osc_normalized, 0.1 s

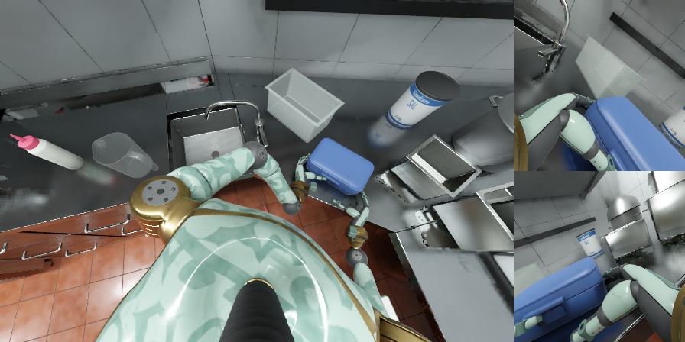R 398 -165 879, 60 74 -30, 78 -62 2, 81, tips 13 -11 103, 19 96 101, 4 92 105. L 442 -27 892, 80 -56 -22, -52 -82 22, 81, tips 1 11 101, 21 -93 103, 5 -93 104. Camera 102 28 1473, 33 20 -92, 52 -86 0

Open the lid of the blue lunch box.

[0.002, 0.001, -0.004, 0.000, 0.000, 0.000, -0.86, 0.000, 0.000, 0.000, 0.000, -0.009, -0.004, -0.004, -0.008, -0.005, 0.002, -0.002, 0.005, -0.029, 0.007, 0.002, -0.91, 0.013, -0.002, 0.000, -0.004, 0.011, 0.001, 0.000, 0.000, 0.000]
